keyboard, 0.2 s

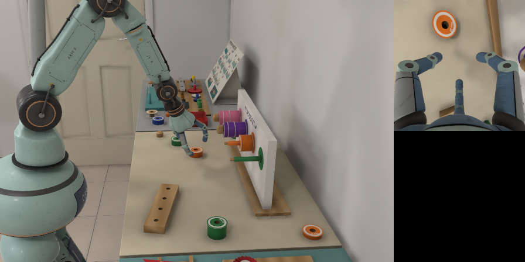R -9 642 1420, 37 91 20, 71 -13 -70, 74, tips 0 -45 147, 39 22 147, -39 22 146. Base. Camera 729, 0 38 92, 100 -1 0

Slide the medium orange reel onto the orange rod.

> d6 f7 w27 k3 e4 j10
